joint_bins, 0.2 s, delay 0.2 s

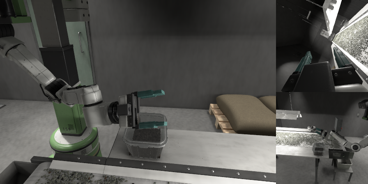R joints -90 38 38 80 63 -28 -22, 605 732 1171, 18 94 28, 61 12 -79, 76. Torso joints 563. Camera 1013 731 1406, -90 -13 -42, -14 99 -2

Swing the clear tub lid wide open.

135 119 125 141 118 94 154 206 128
